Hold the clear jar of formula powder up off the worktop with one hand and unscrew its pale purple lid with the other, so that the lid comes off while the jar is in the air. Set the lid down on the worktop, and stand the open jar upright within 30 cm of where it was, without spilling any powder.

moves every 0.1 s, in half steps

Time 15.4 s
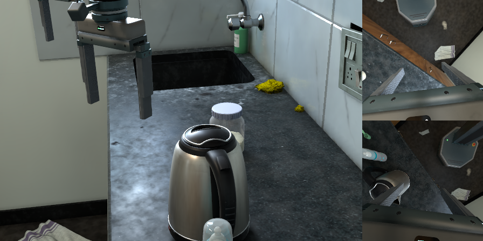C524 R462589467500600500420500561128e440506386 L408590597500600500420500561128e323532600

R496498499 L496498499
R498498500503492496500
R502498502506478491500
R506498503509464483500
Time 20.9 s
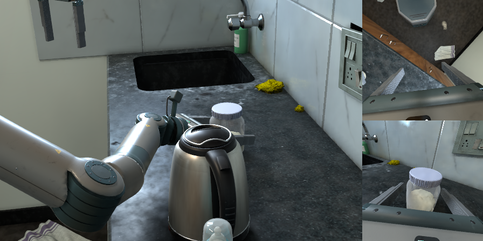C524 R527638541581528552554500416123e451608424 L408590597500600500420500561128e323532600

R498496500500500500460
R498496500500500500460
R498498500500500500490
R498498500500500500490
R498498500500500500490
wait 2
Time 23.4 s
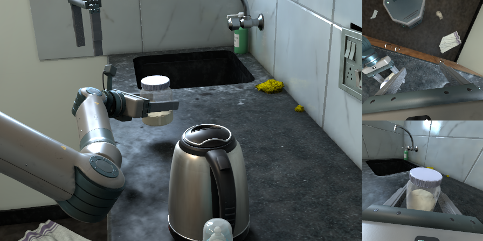C524 R477627571562528573576500435087e449613437 L428594589499600499447500585109e342535585

R396484562500478500500 L533502483500520498500
R394484562500478500500 L534502481500520498500
R396484562500478500500 L534504481500522498500
R395482560500478500500 L532506481500520498496
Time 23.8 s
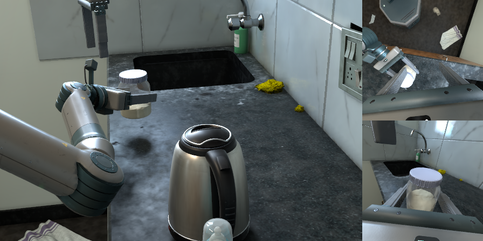C524 R461624580553528580583500445087e448615444 L434595586500600499458500591105e348536578

R399482558500480500500 L527510484500520500500
R401484557500480500500 L523512486500518500500
R415484549500482500500 L516514490502514500500
R429486539500486500500 L509514493502512498500
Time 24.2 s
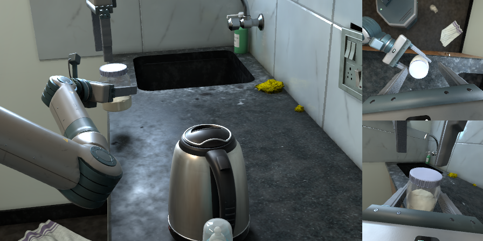C524 R446622589544528585589500454087e446616453 L438597584499600499467501594105e354538571

R454490523500490500500
R474492512
L494500499
hold
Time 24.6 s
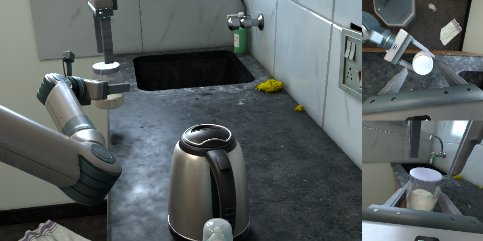C524 R442622591542528586590500457087e445617456 L439598584500600500469500595105e354538570

hold
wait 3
L492496499
L490496498
hold
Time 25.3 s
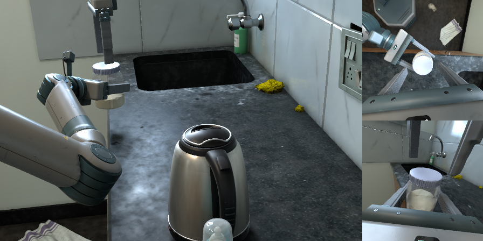C524 R442622591542528586590500457087e445617456 L438598584500600500469500595105e354538571

hold
hold
hold
L494516497500502500500
